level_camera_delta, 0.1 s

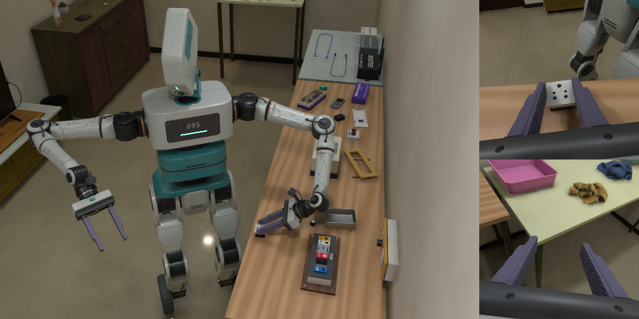R -428 1103 1076, 50 54 -67, -80 0 -60, 70. L 62 1299 1338, -81 57 11, 14 0 99, 41. Base. Camera 1339, -1 59 81, 100 2 0

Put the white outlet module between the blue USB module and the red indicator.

R500500500 L501494499500500500490 B500500500
